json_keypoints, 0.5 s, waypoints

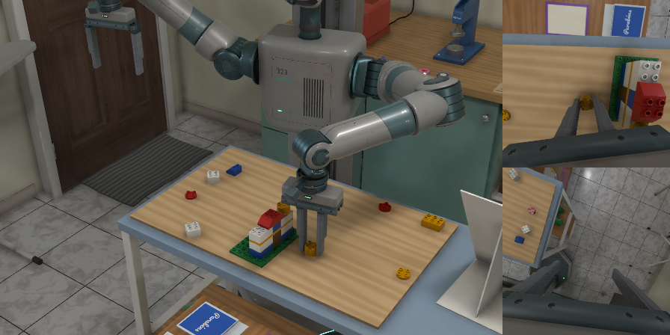R 421 -432 270, 0 0 -100, 0 -100 0, 128. L 689 235 27, 0 0 -100, -4 -100 0, 31. Base. Camera 1887 648 1009, -78 -36 -52, -41 91 -3
{"right": {"points": [420.8, -432.1, 390.1, 420.5, -357.8, 270.2, 420.6, -505.8, 269.9]}, "left": {"points": [689.6, 234.8, 146.7, 688.3, 209.7, 26.6, 690.3, 260.8, 26.8]}, "base": [0.0, 0.0, 0.000]}

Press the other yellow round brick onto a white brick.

{"right": {"points": [421.1, -431.2, 390.2, 420.7, -357.4, 270.0, 420.7, -505.4, 270.3]}, "left": {"points": [692.1, 230.9, 189.1, 691.4, 210.9, 69.1, 693.1, 251.1, 69.1]}, "base": [-0.1, -0.7, 0.000]}
